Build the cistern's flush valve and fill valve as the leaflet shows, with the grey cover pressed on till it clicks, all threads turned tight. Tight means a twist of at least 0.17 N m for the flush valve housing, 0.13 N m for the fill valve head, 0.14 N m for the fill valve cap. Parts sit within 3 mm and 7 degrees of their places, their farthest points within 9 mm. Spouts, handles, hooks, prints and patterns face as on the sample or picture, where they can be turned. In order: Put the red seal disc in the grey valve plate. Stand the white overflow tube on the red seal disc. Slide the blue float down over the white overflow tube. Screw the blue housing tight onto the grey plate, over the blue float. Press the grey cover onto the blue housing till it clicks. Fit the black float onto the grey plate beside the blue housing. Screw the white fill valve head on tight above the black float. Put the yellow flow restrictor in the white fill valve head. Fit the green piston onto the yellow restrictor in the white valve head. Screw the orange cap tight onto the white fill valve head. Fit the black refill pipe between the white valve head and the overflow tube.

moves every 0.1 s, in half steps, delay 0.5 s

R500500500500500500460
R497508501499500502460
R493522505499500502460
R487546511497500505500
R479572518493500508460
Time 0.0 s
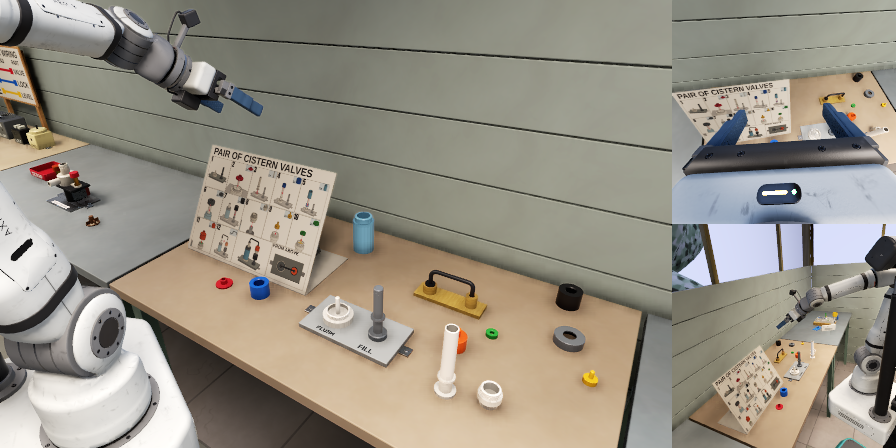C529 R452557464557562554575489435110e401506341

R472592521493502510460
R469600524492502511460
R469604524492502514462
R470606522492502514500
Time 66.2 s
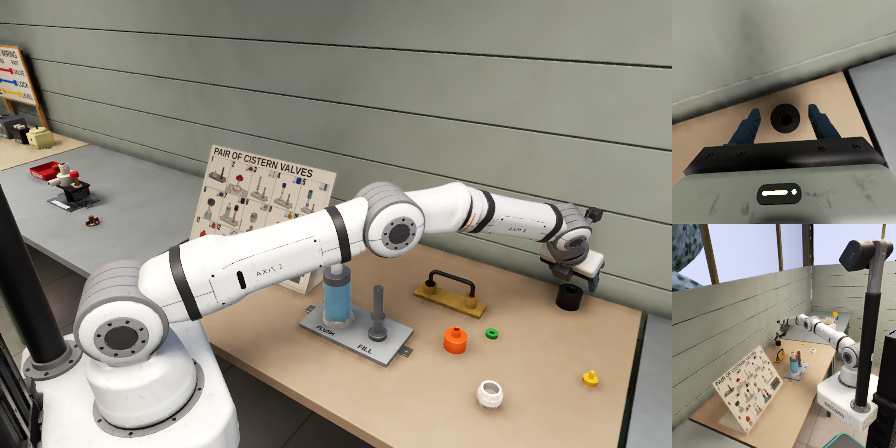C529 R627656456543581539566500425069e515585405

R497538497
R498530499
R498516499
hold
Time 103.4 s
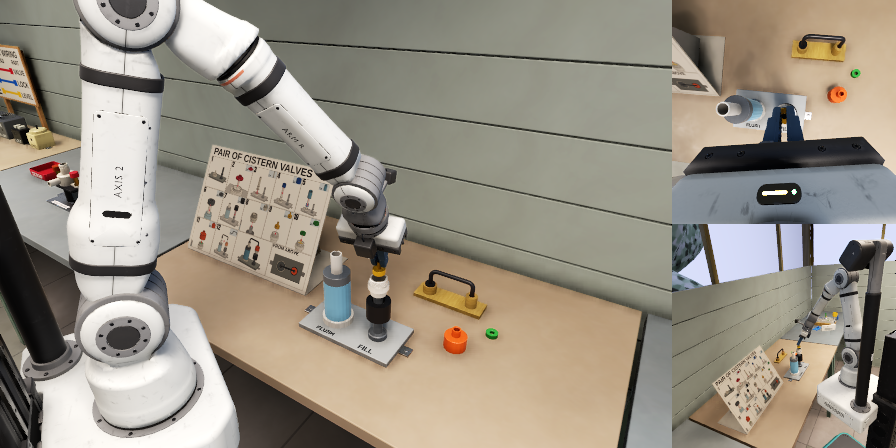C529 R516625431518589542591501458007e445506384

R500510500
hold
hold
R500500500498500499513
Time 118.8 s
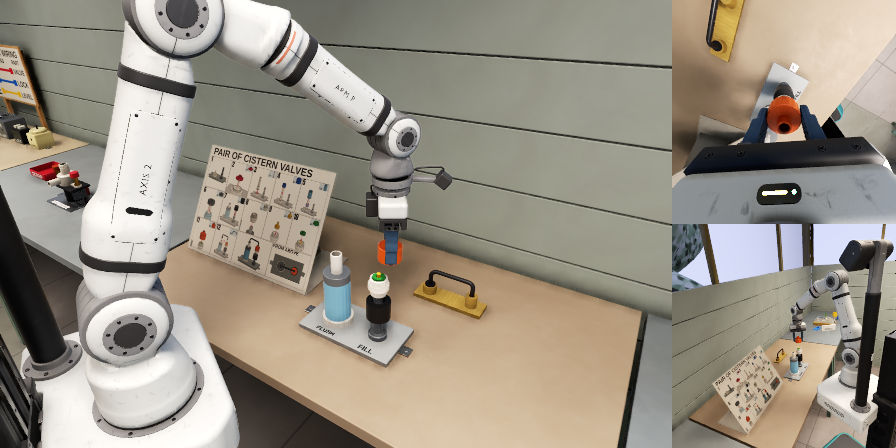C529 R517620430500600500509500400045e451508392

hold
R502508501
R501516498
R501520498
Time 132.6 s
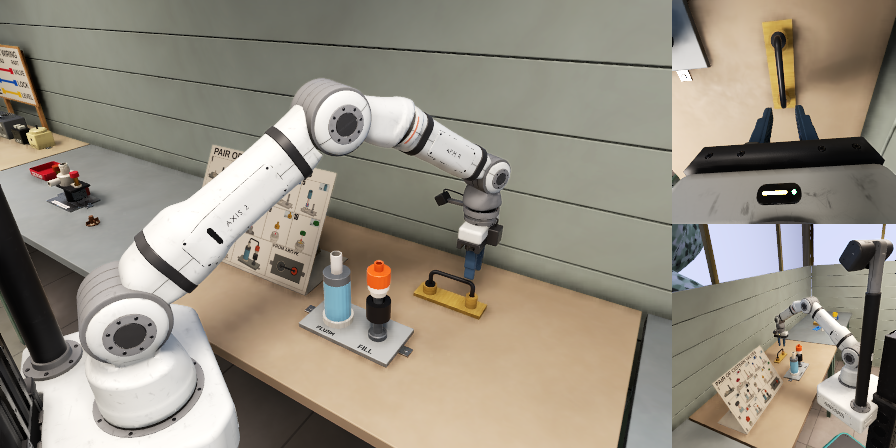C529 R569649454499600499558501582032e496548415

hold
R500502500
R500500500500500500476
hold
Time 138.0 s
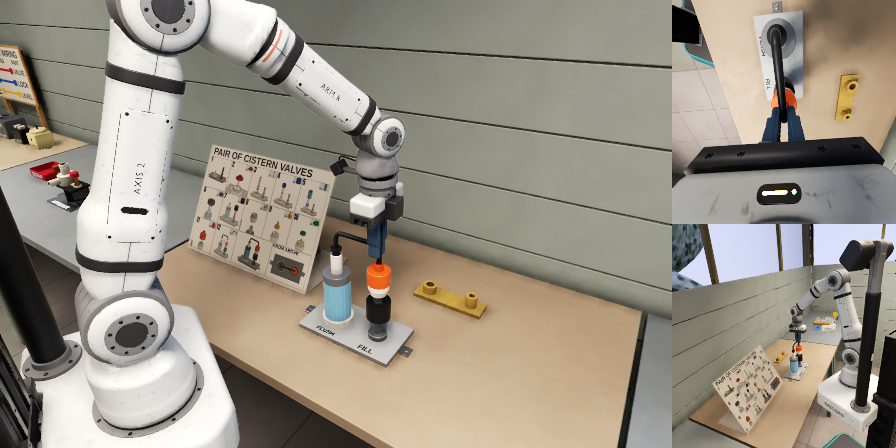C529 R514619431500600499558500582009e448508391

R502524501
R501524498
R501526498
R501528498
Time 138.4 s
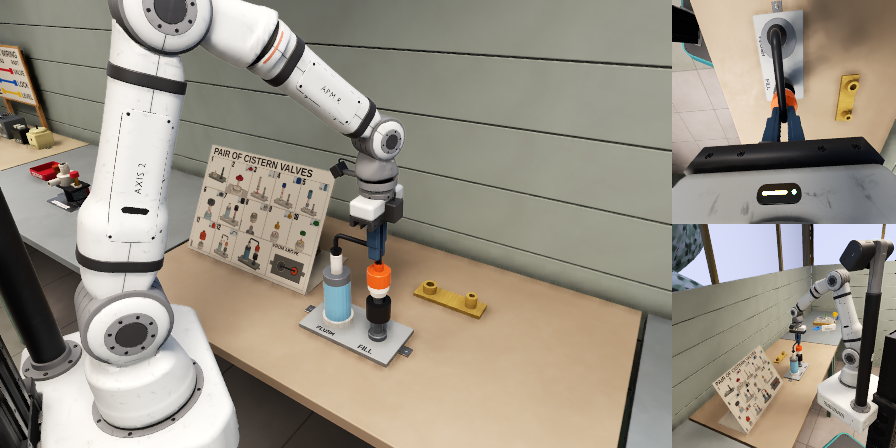C529 R514621431500600499558500582009e449508392

R500530500
hold
hold
R500518500
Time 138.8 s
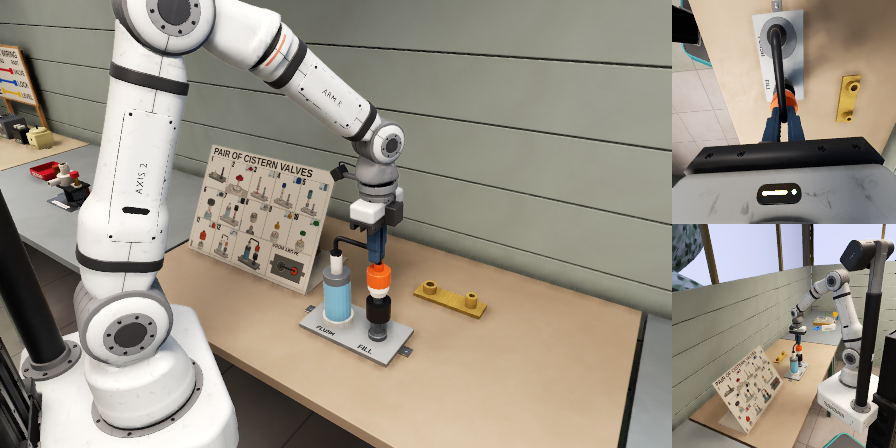C529 R514622431500600500558500582009e450508392

R500508500499500502521
R500506500
hold
hold
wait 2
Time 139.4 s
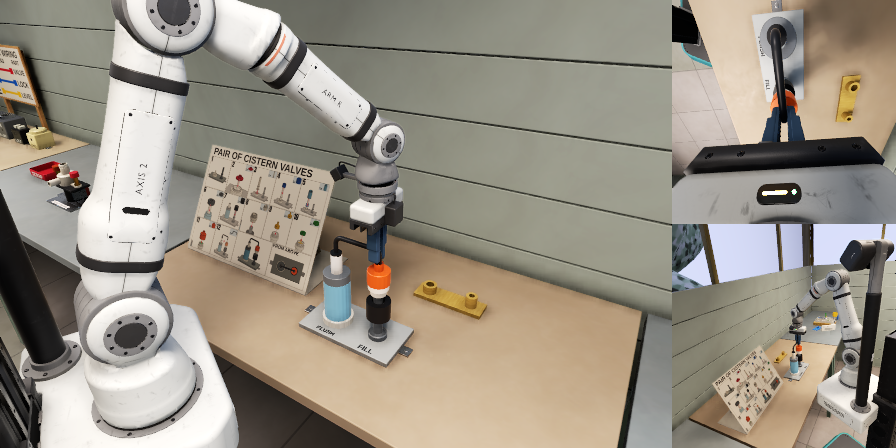C529 R514622431500600499558501582009e450508392

R500496500
R502488501
R501474498
R501454498
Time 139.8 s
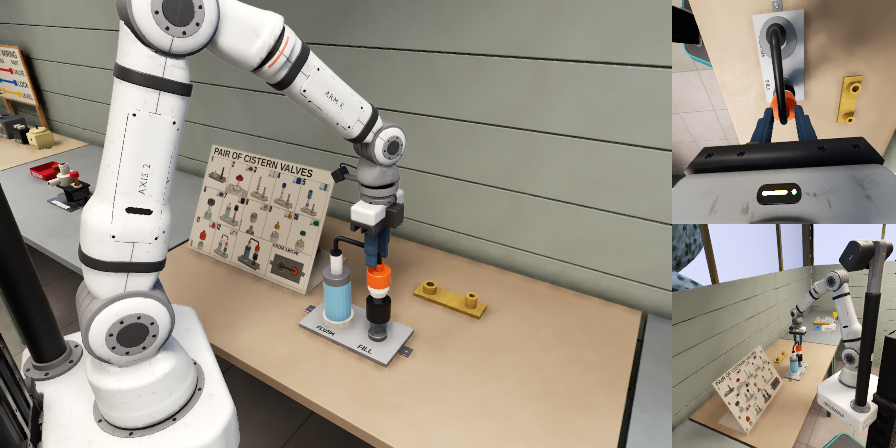C529 R514623431499600499558501582030e450508392

R503438499500502500500
R511436494504510506500
R521444485510518513500
R536456476516526518500
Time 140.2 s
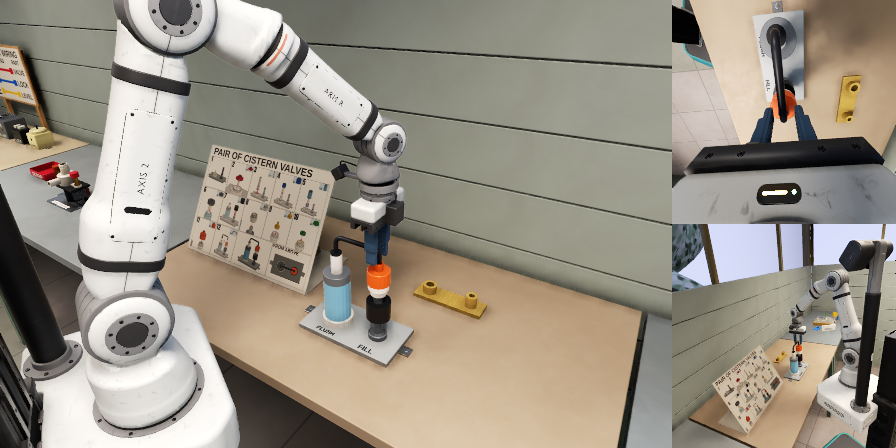C529 R515619431499600499558501582030e449508392

R541466474519532521500
R541474474521532522500
R538478477521528517500
R527484481514522513500
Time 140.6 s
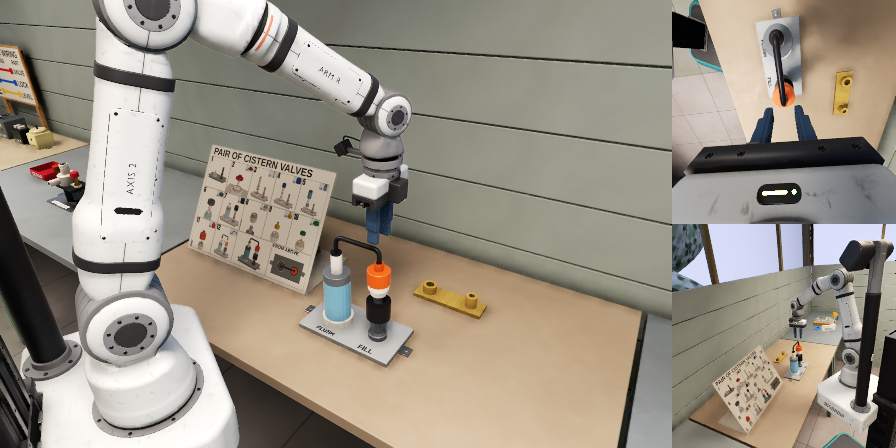C529 R517607429495600503563501578030e446506388

R515490489508514508500
R508496497
R503500499502502501500
R500500500
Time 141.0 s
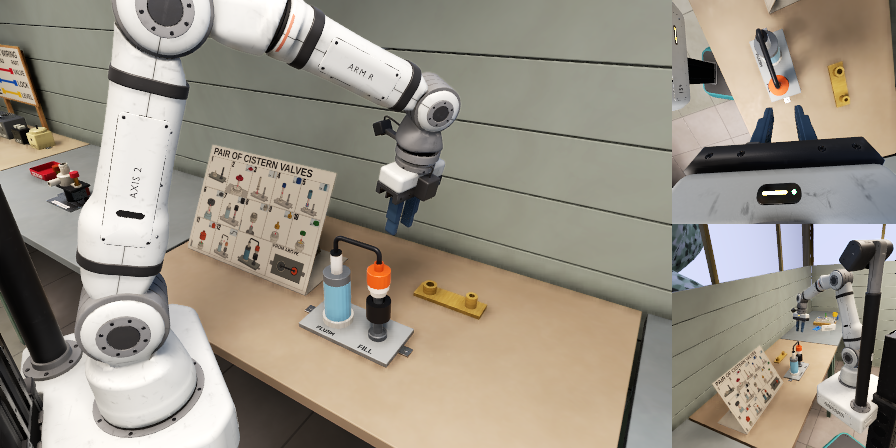C529 R525601424484597520579501562030e453508385

hold
hold
hold
hold
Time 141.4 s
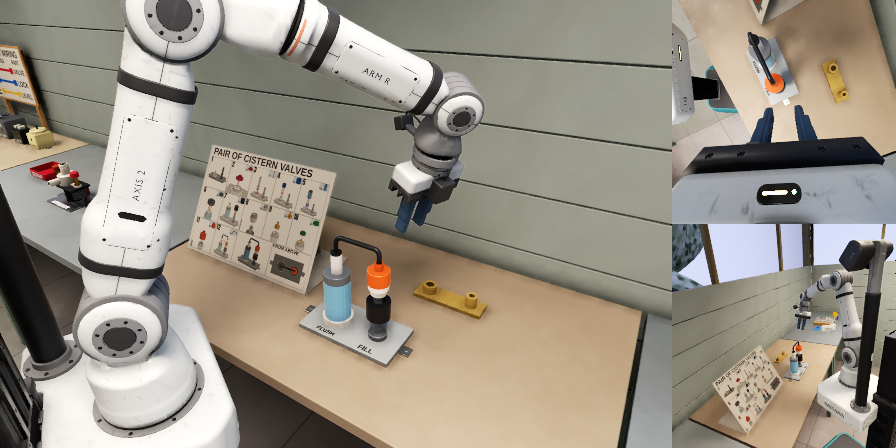C529 R528600423482595525582501557030e455509384

hold
hold
hold
hold
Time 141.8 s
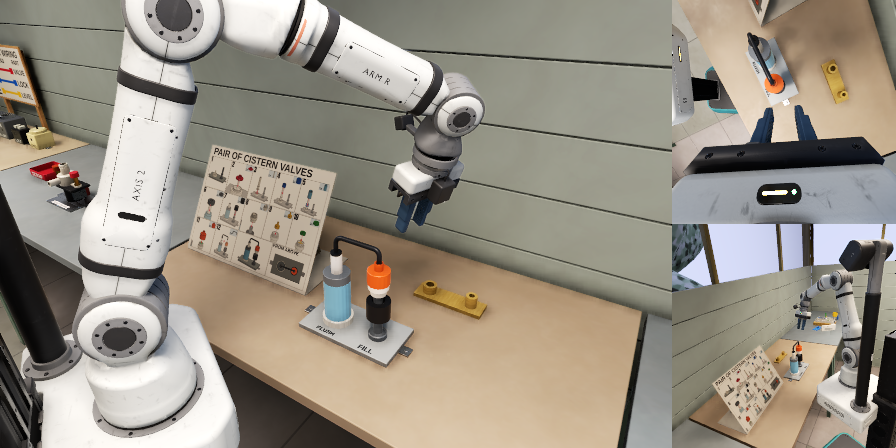C529 R528600423482595525582501557030e455509384

hold
hold
hold
hold
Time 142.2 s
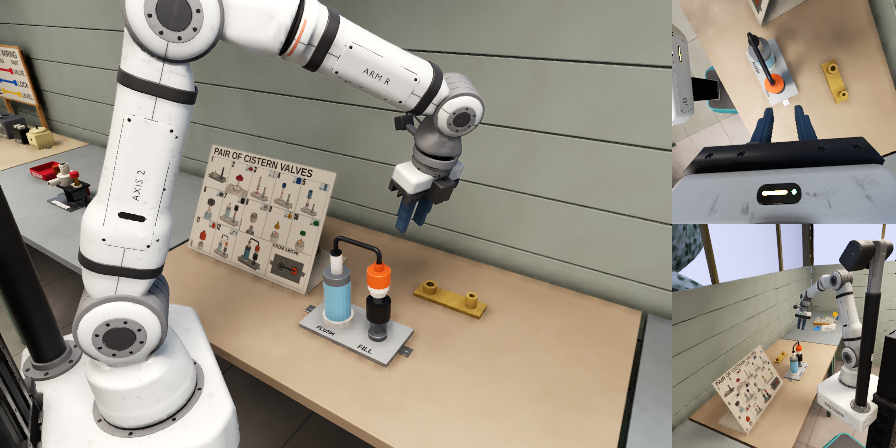C529 R528600423482595525582501557030e455509384

done
